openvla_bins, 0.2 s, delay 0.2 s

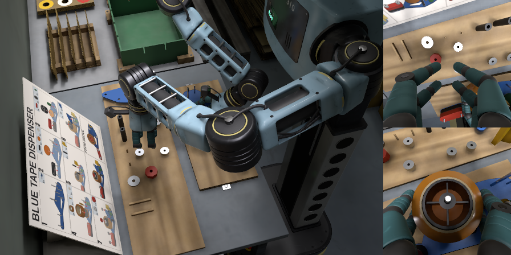R 28 -16 1290, -61 44 66, 9 -79 60, 105, tips 19 -60 131, 19 61 132, -19 59 133, -19 -58 133. L -119 30 1154, 1 61 79, 0 -80 61, 19, tips 19 17 131, 19 -18 131, -19 -18 131, -19 17 131. Base. Camera 1063, -1 -61 -79

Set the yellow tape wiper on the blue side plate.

128 118 116 128 128 128 240 128 127 129 128 128 128 128 128 128 128 128 128 128 128 128 128 128 128 43 128 128 128 128 128 128 128 128 128 128 128 128 128 128 128
